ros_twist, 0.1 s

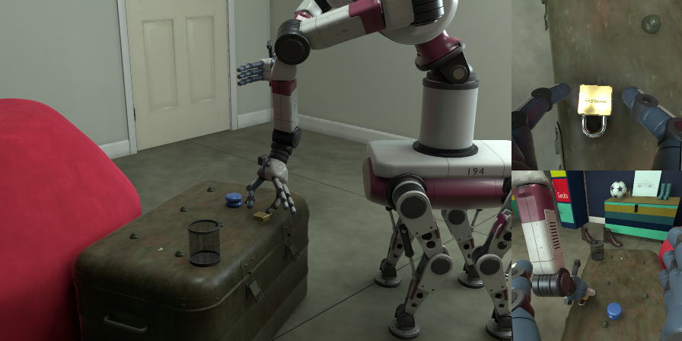R 603 -115 769, 26 96 -7, 97 -26 1, 126, tips 0 -75 145, 23 74 147, 0 74 147, -23 74 147. L 603 166 431, 34 50 -80, 82 -57 -1, 51, tips 0 35 145, 23 -102 129, 0 -34 146, -23 -103 129. Camera 530 1829 1096, 5 -95 -32, -100 -5 -2

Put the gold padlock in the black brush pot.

right_twist: {linear: {x: 0.000, y: 0.001, z: 0.000}, angular: {x: 0.00, y: 0.00, z: 0.00}}
right_gripper: {position: 0.126}
right_thumb: {thumb_x: 0.000, thumb_y: 0.000, thumb_z: 0.000}
right_index: {index_x: 0.000, index_y: 0.000, index_z: 0.000}
right_middle: {middle_x: 0.000, middle_y: 0.000, middle_z: 0.000}
right_ring: {ring_x: 0.000, ring_y: 0.000, ring_z: 0.000}
left_twist: {linear: {x: 0.004, y: -0.001, z: -0.001}, angular: {x: 0.00, y: 0.00, z: 0.00}}
left_gripper: {position: 0.051}
left_thumb: {thumb_x: 0.000, thumb_y: 0.000, thumb_z: 0.000}
left_index: {index_x: 0.000, index_y: 0.000, index_z: 0.000}
left_middle: {middle_x: 0.000, middle_y: 0.000, middle_z: 0.000}
left_ring: {ring_x: 0.000, ring_y: 0.000, ring_z: 0.000}
